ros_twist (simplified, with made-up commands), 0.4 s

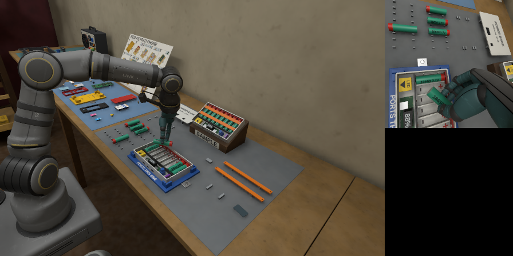R 426 -72 72, -42 -28 -86, 66 56 -50, 13, tips 11 28 104, 20 53 105, 5 54 105. Base. Camera 51 -585 508, 60 61 -52, 73 -68 6

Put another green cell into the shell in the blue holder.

twist: {linear: {x: -0.010, y: -0.045, z: -0.006}, angular: {x: 0.14, y: -0.08, z: 0.68}}
gripper: {position: 0.000}
thumb: {thumb_x: 0.000, thumb_y: 0.003, thumb_z: -0.002}
index: {index_x: 0.000, index_y: 0.000, index_z: 0.000}
middle: {middle_x: 0.000, middle_y: 0.000, middle_z: 0.000}
cmd_vel: {linear: {x: 0.000, y: 0.000}, angular: {z: 0.000}}
